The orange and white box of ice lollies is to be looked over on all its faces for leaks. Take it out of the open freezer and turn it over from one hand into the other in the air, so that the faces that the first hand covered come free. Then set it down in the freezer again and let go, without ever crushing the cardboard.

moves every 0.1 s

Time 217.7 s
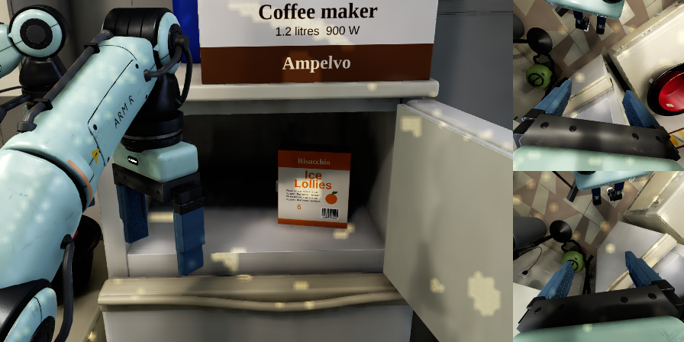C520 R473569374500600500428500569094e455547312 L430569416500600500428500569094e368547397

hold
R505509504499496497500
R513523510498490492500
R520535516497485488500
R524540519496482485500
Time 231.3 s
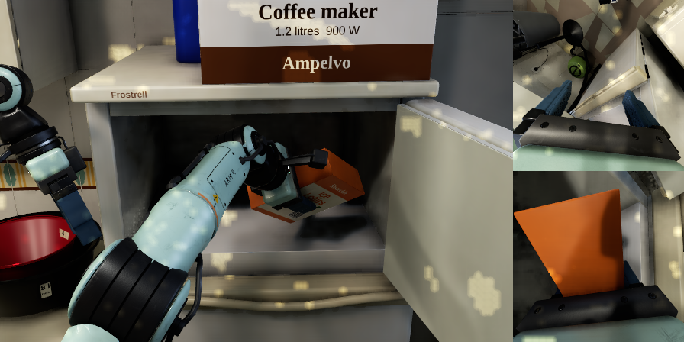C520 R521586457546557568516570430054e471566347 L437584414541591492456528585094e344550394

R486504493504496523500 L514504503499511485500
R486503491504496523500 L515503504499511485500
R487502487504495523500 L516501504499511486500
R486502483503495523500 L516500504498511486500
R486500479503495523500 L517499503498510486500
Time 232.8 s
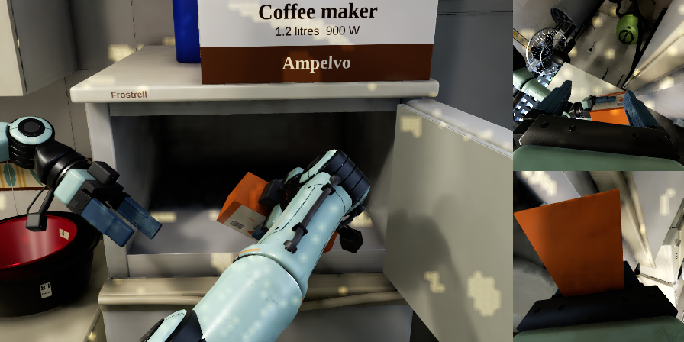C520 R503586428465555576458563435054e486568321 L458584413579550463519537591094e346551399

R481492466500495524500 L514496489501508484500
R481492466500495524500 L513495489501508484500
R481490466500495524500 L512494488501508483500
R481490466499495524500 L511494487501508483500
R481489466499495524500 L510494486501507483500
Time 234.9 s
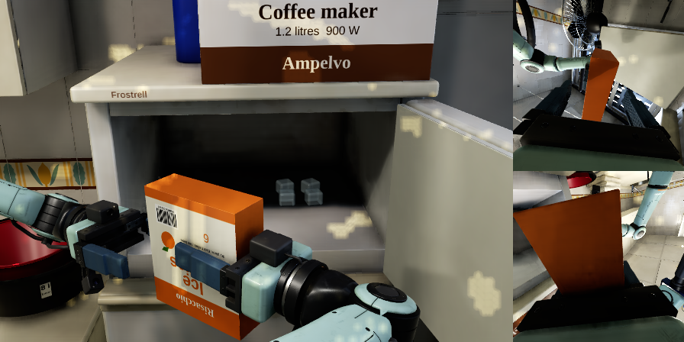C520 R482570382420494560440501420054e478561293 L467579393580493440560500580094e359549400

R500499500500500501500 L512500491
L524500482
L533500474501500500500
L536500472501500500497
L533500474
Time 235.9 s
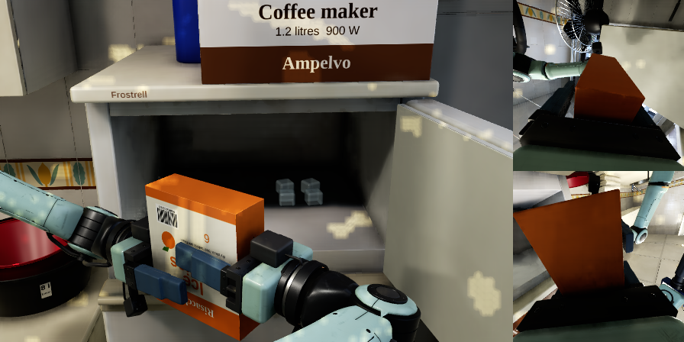C520 R482570382420493560440500420054e478562293 L486579378580494440560500580082e376547394

hold
L500500500500500500497
hold
L500500500500500500497
hold
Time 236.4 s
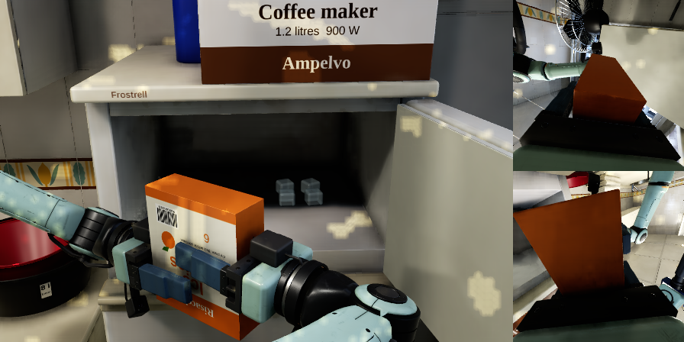C520 R482570382420493560440500420054e478562293 L487579378580493440560500580076e377547394

L500500500500500500497
hold
L499500500500500500497
hold
L499500500500500500497
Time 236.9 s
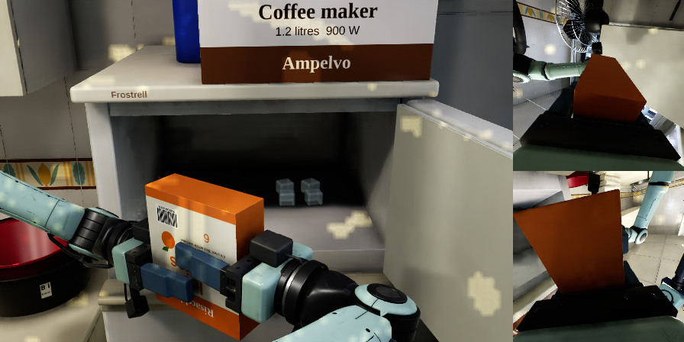C520 R482570382420493560440500420054e478562293 L487579378580493440560500580067e377547394

hold
L500500500500500500497
hold
L500500500500500500497
hold
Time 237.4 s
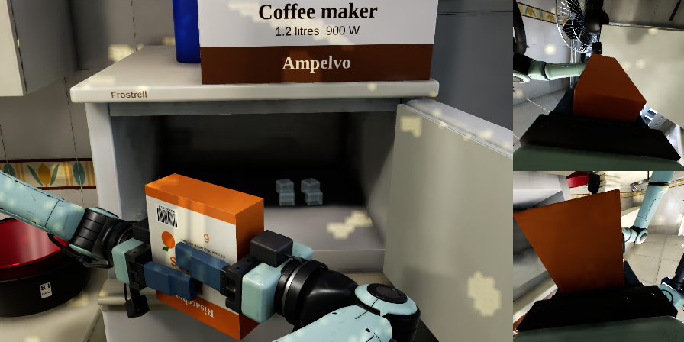C520 R482570382420493560440500420054e478562293 L487579378580493440560500580061e377547394

L500500500500500500497
hold
L500500500500500500497
hold
L500500500500500500497
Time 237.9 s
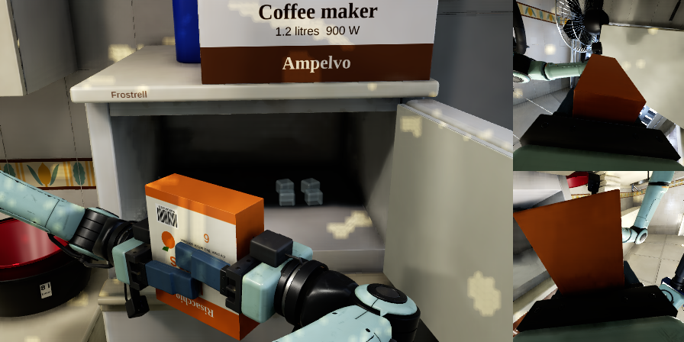C520 R482570382420493560440500420054e478562293 L487579378580493440560500580054e377547394

hold
hold
hold
R500500500500500500540
hold
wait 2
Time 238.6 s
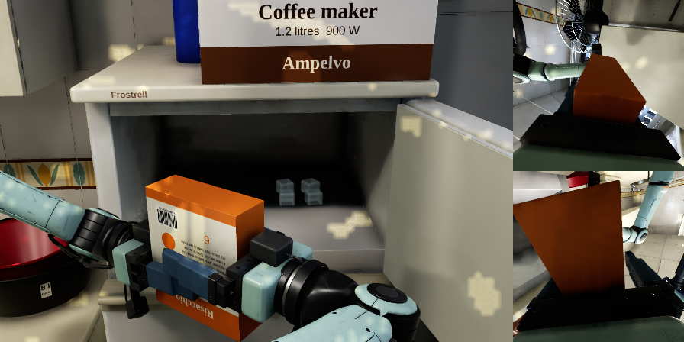C520 R482570382420493560440500420094e478562293 L487580378580494440560500580054e377547394

R508500493
R523500481
R539500469 L497498504504499501500
R547501462 L493498511511499502500
R545501459500504500500 L489498518518498504500
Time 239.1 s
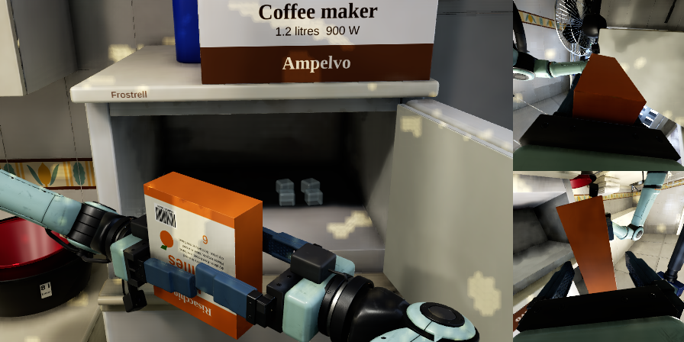C520 R494570373420493560440500420094e482566291 L486579380580499440560495580054e375547395

R537501457500509500500 L486499522522498505500
R527500456500515500500 L485499523524498505500
R517500457500519500500 L486499522524498504500
R509500466500517500500e465475495 L487500520524498504500
R504500481500511500500e477483499 L488500519524498503500
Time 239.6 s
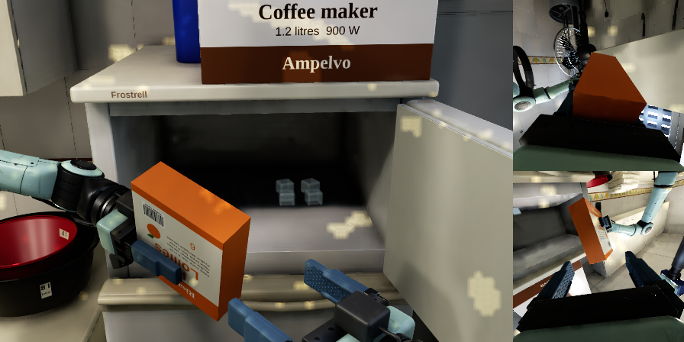C520 R504570356435494576424500435094e474561286 L480580389581525446559473576054e364548397

R501500493e490493499 L490501517524497503500
L492502516524497502500
L493503514524498502500
L492503514524498502500
L493502514523498502500
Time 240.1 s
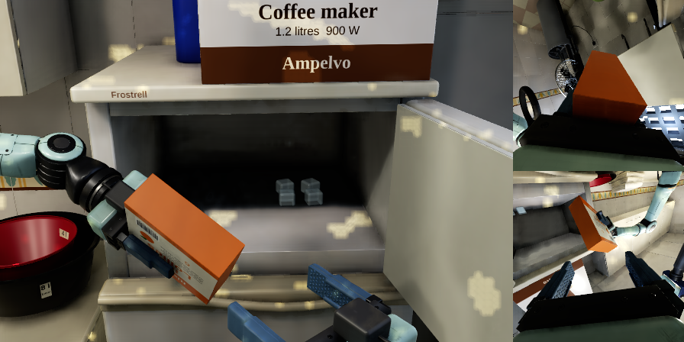C520 R504570355437493577423500437094e472560286 L476581395581545461559450564054e357548398

R500500500 L494502516523497502500
L496503516523497502500
L497503517524497503500
L497503519524497503500
L498502521524497503500
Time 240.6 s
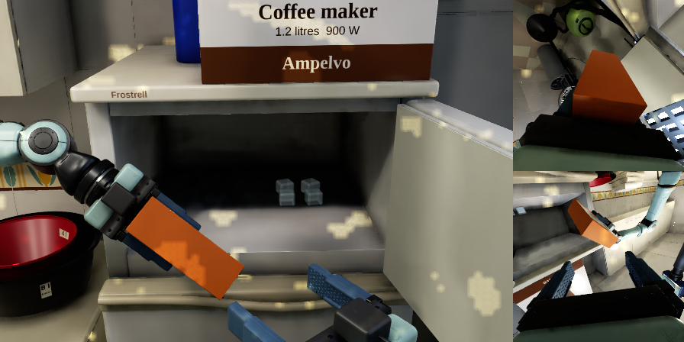C520 R504570355437493577423500437094e472560286 L474583402579559483559434546054e354549398

L499501523523497503500
L500500524523497504500
L500500525523496505500
L500499526523496505500
L501497525523496504500
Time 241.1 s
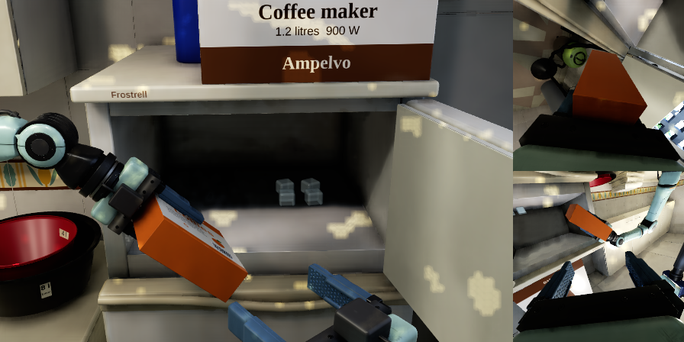C520 R504570355437493577423500437094e472560286 L474584413575566508563426525054e356548397

L501496525523496504500
L502495523523496504500
L504494521524496504500
L505493519524496503500
L506492516524496503500
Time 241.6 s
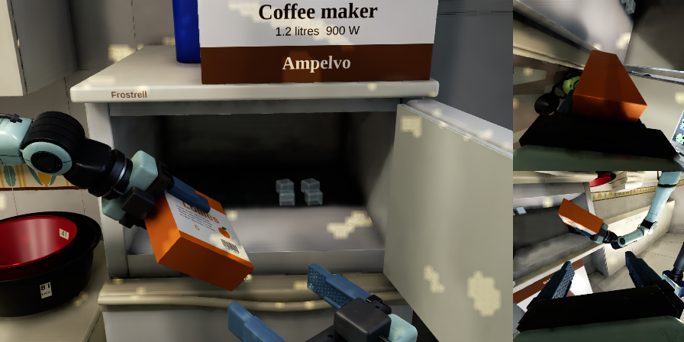C520 R504570355437493577423500437094e472560286 L476582422569564534567426504054e360547396

L507492514523496502500
L508492512524496502500
L509492510524496502500
L509492508524497502500
L510492508524497501500
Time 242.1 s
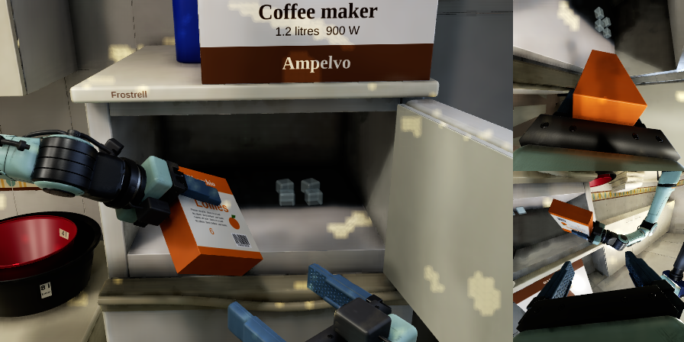C520 R504570355437493577423500437094e472560286 L479579427564550558570431483054e366546393

L510492508524497501500
L510492509524497501500
L510493510524496502500
L510494513524497503500
L510496517524497504500e523500489
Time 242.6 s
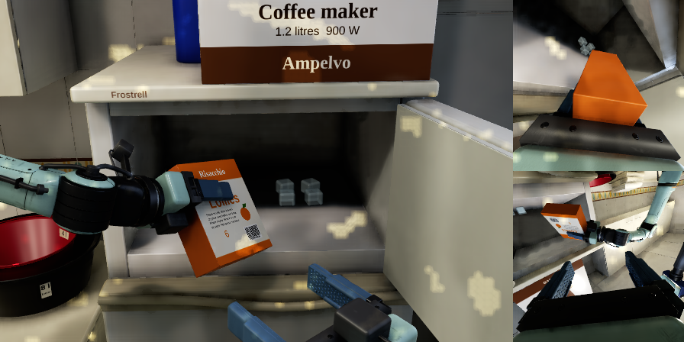C520 R504570355437493577423500437094e472560286 L483577431559529575574443464054e374546390

L510497523524497505500
L510499530523497506500
L509501539522498508500
L508503550521499511500
L506506558519500513500
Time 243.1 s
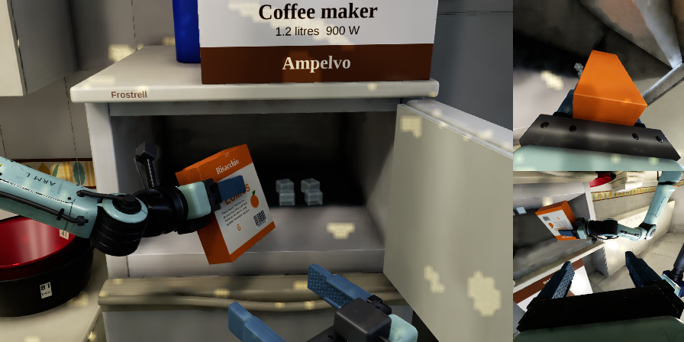C520 R504570355437493577423500437094e472560286 L487577446555511583581466451054e384547388

L503508565517500515500
L501509567515501515500
L500508566513502515500
L499508559510503513500
L498506549508503511500
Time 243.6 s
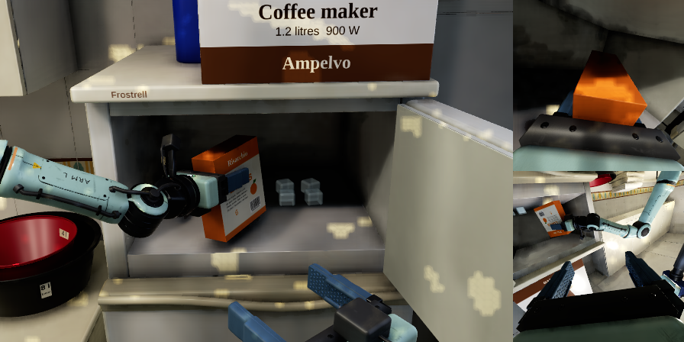C520 R504570355437493577423500437094e472560286 L488581472555506583584493445054e391551394

L498505535505502508500
hold
L499500508501500502500
hold
hold
hold
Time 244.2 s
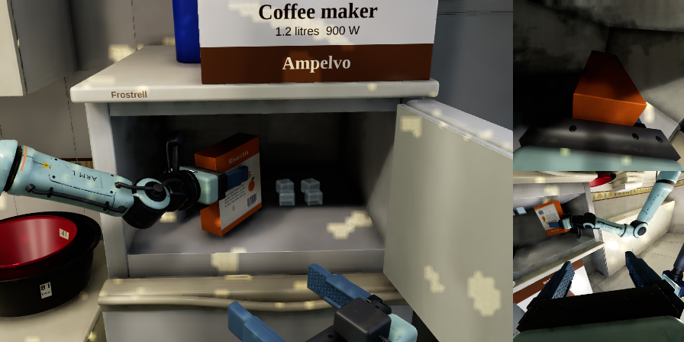C520 R504570355437493577423500437094e472560286 L487582479555507583583500444054e393552397

L499502499499500500500
L499506499498500501500
L499510499497500502500
L500511499497500502500
L500508499498500502500
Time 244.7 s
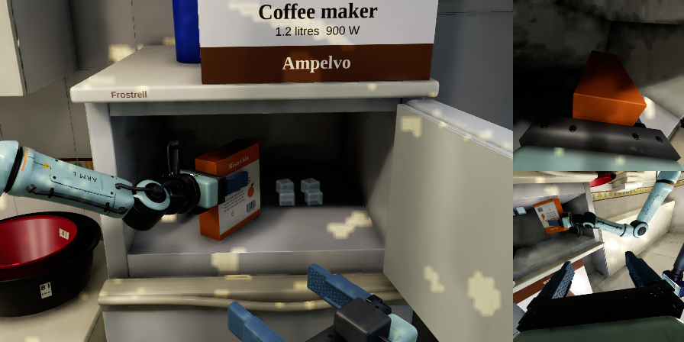C520 R504570355437493577423500437094e472560286 L487586479555511583583500444054e393552397

hold
hold
hold
L500501499500500500540
hold
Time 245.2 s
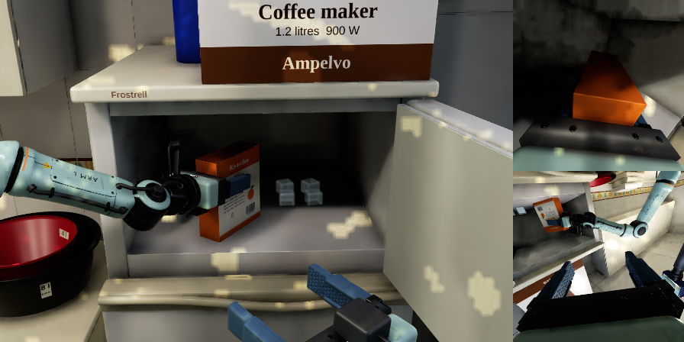C520 R504570355437493577423500437094e472560286 L487586479555512583583500445081e394552397

hold
hold
L499500499
L491500489
L483500476
L477500466
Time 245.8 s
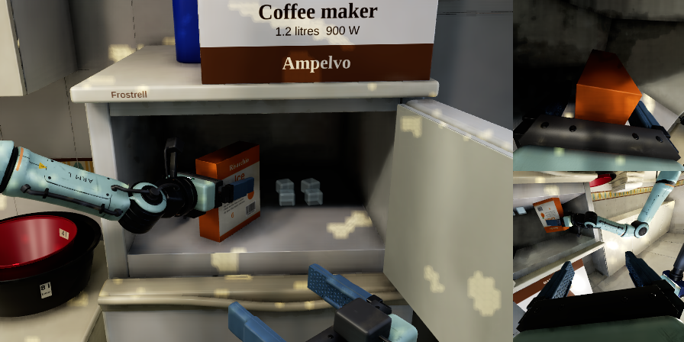C520 R504570355437493577423500437094e472560286 L485586476555512583583500444094e391551396

L474500463
L474500462
L475500461
L479499456
L482498450
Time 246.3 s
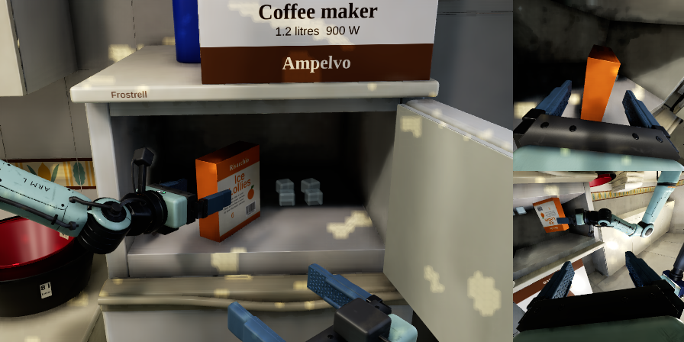C520 R504570355437493577423500437094e472560286 L475586460555512583583500444094e377547394

L485497445
L487497445
L491498460
L496499478
hold
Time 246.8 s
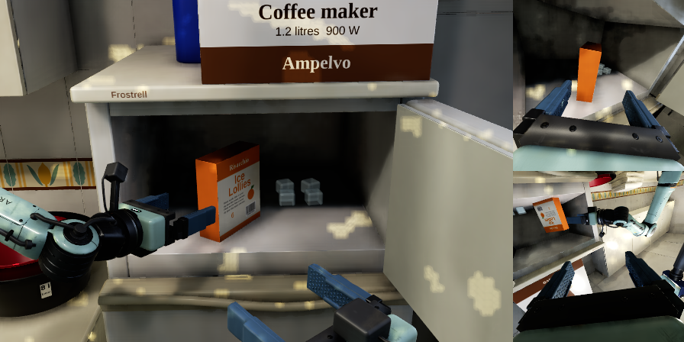C520 R504570355437493577423500437094e472560286 L471585441555511583583500444094e370546393

hold
hold
hold
hold
hold
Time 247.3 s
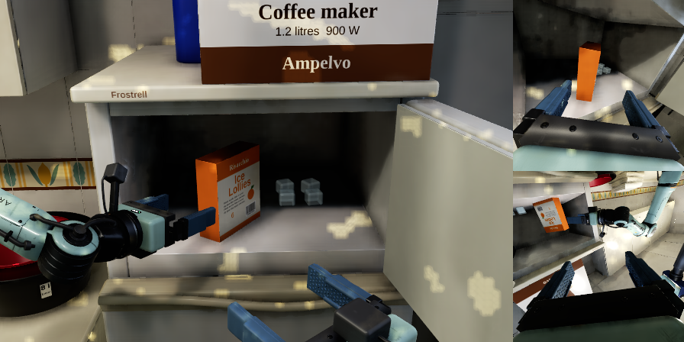C520 R504570355437493577423500437094e472560286 L471585440555512583583500444094e371546392

L500500500
hold
hold
hold
hold
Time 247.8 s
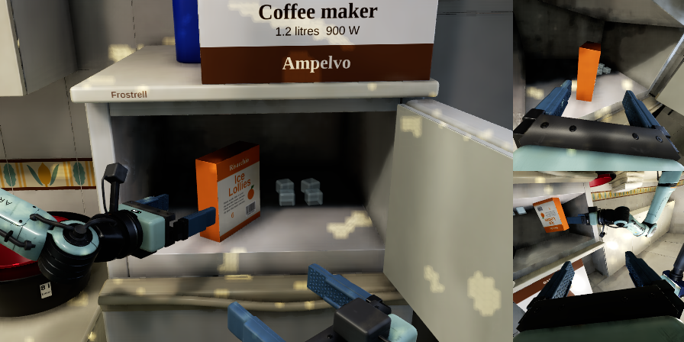C520 R504570355437493577423500437094e472560286 L471585440555512583583500444094e371546392

done
